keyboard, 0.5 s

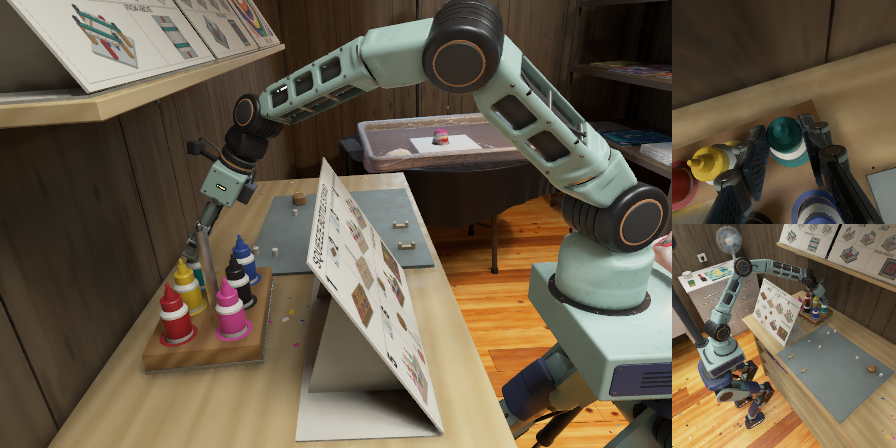R -295 362 778, -56 83 3, 5 0 100, 32. Base. Camera 1342, -3 40 92, 100 7 0

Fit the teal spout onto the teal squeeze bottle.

> a1 f24 x9
